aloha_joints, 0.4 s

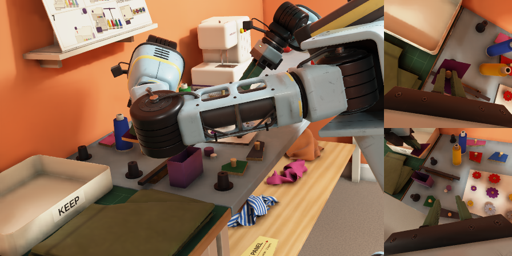R joints 101 28 -61 131 -122 91 50, 447 -14 197, 47 43 -77, 67 -74 0, 36. L joints 108 45 -70 103 -119 97 73, 596 267 146, 39 15 -91, 37 -93 1, 14. Torso joints 376. Base. Camera -226 1056 551, 59 -73 -35, -79 -60 -10
[1.886, 0.786, -1.222, 1.795, -2.080, 1.687, 1.279, 0.13, 1.764, 0.481, -1.072, 2.292, -2.131, 1.587, 0.867, 0.33, 0.376, 0.000, 0.000, 0.000]

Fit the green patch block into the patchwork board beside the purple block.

[1.860, 1.025, -1.192, 2.123, -1.956, 1.616, 1.120, 0.00, 1.739, 0.184, -1.318, 2.238, -2.401, 1.707, 1.188, 0.33, 0.376, 0.000, 0.000, 0.000]
